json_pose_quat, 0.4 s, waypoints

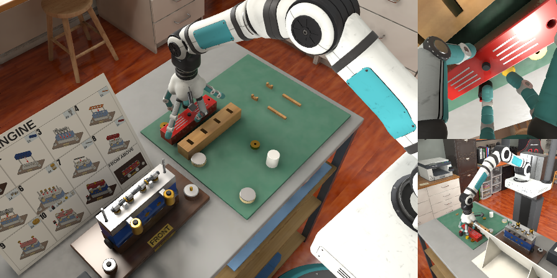R 704 90 53, 0 0 -100, 100 10 0, 58, tips 0 -37 147, 113 -36 129, 22 30 146, -22 30 146, -109 -35 133. Base. Camera 43 588 951, 47 -41 -78, -65 -76 1
{"arm": {"position": [0.704, 0.090, 0.053], "rotation": [0.002, -0.671, -0.741, 0.000], "gripper": 0.058, "thumb": [0.000, -0.037, 0.147], "index": [0.113, -0.036, 0.129], "middle": [0.022, 0.030, 0.146], "ring": [-0.022, 0.030, 0.146], "little": [-0.109, -0.035, 0.133]}, "base": [0.000, 0.000, 0.000]}

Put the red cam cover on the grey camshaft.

{"arm": {"position": [0.705, 0.093, 0.051], "rotation": [-0.002, -0.663, -0.749, 0.001], "ring": [-0.022, 0.029, 0.146], "little": [-0.113, -0.036, 0.129]}}
